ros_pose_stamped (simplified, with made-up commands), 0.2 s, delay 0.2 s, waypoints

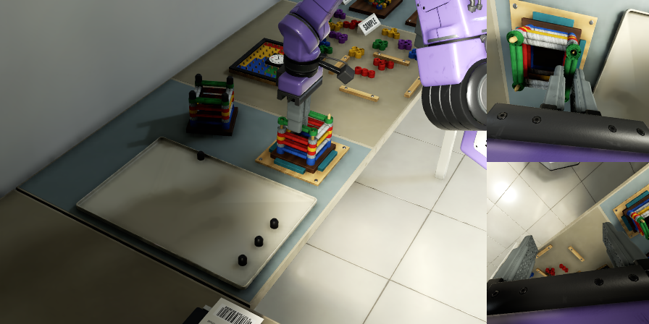R 359 8 1042, 0 0 -100, 0 100 0, 94. L 430 285 887, 0 0 -100, -48 88 0, 14. Base. Camera -454 886 1622, 69 -37 -62, -48 -88 0
right_pose: {position: {x: 0.3587, y: 0.0075, z: 1.0417}, orientation: {x: 0.000, y: -1.000, z: 0.000, w: 0.000}}
right_gripper: {position: 0.0940}
left_pose: {position: {x: 0.4301, y: 0.2850, z: 0.8868}, orientation: {x: 0.250, y: -0.968, z: -0.001, w: 0.000}}
left_gripper: {position: 0.0144}
base: {forward: 0.0000, left: 0.0000, turn_left: 0.000}

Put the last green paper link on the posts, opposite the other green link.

left_pose: {position: {x: 0.4302, y: 0.2851, z: 0.8754}, orientation: {x: 0.252, y: -0.968, z: 0.001, w: 0.000}}
left_gripper: {position: 0.0254}
base: {forward: 0.0001, left: 0.0000, turn_left: 0.000}
